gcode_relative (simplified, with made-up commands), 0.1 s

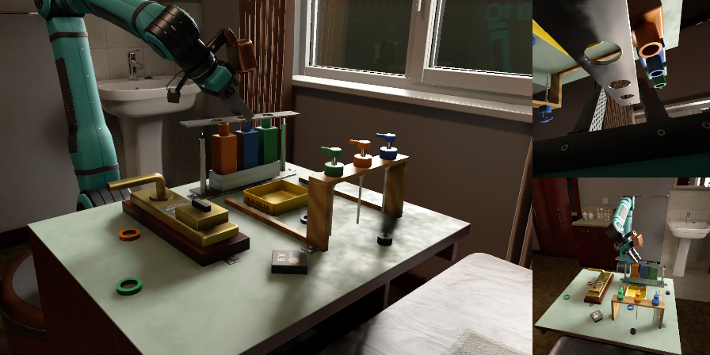R 494 144 189, 18 64 -74, -97 25 -2, 43. Camera 1263 -513 386, -68 65 -33, 69 73 1

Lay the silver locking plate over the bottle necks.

G91 G1 X-10.0 Y11.8 Z-2.5 A0.3 B-0.2 C3.0 S33.2
